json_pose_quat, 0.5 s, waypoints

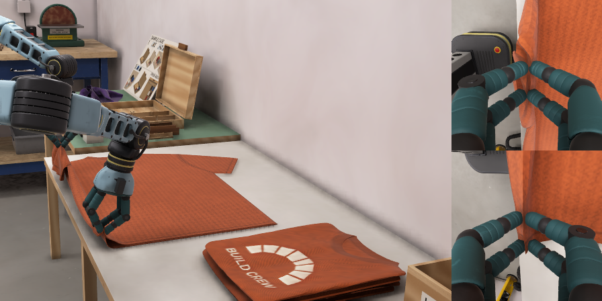R 402 -232 49, -30 0 -96, 96 0 -30, 0, tips 19 -11 129, 19 6 127, -19 8 128, -19 -8 128. L 391 285 101, -7 0 -100, 100 0 -7, 0, tips 19 10 129, 19 -6 128, -19 -7 128, -19 8 128. Base. Camera 143 -1505 599, 38 88 -28, 92 -39 3
{"right": {"position": [0.402, -0.232, 0.049], "rotation": [0.106, -0.698, -0.700, 0.106], "gripper": 0.000, "thumb": [0.019, -0.011, 0.129], "index": [0.019, 0.006, 0.127], "middle": [-0.019, 0.008, 0.128], "ring": [-0.019, -0.008, 0.128]}, "left": {"position": [0.391, 0.285, 0.101], "rotation": [0.023, -0.706, -0.708, 0.024], "gripper": 0.000, "thumb": [0.019, 0.010, 0.129], "index": [0.019, -0.006, 0.128], "middle": [-0.019, -0.007, 0.128], "ring": [-0.019, 0.008, 0.128]}, "base": [0.000, 0.000, 0.000]}

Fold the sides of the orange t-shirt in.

{"right": {"rotation": [0.109, -0.698, -0.699, 0.109], "thumb": [0.019, 0.009, 0.119], "index": [0.019, -0.020, 0.110], "middle": [-0.019, -0.021, 0.109], "ring": [-0.019, 0.021, 0.109]}, "left": {"position": [0.394, 0.286, 0.104], "rotation": [0.023, -0.706, -0.707, 0.025], "thumb": [0.019, -0.010, 0.119], "index": [0.019, 0.021, 0.110], "middle": [-0.019, 0.020, 0.110], "ring": [-0.019, -0.020, 0.110]}}
